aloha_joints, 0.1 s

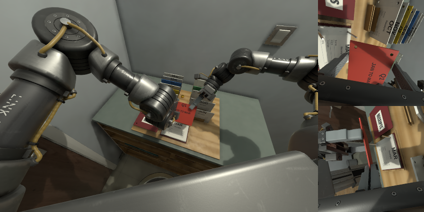R joints 97 58 -103 108 -54 45 103, 425 -239 190, -33 70 -64, 61 -36 -71, 2. L joints 109 -16 -112 117 -57 -42 -83, 431 -149 167, 54 -47 -70, 61 -35 71, 110. Torso joints 802. Base. Camera 126 -14 612, 62 -11 -78, -18 -98 0
[1.901, -0.278, -1.959, 2.044, -1.000, -0.726, -1.448, 1.00, 1.688, 1.010, -1.806, 1.886, -0.949, 0.789, 1.793, 0.02, 0.802, 0.000, 0.000, 0.000]

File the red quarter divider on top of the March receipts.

[1.897, -0.277, -1.962, 2.041, -0.995, -0.729, -1.455, 1.00, 1.688, 1.011, -1.806, 1.886, -0.949, 0.790, 1.792, 0.00, 0.802, 0.000, 0.000, 0.000]
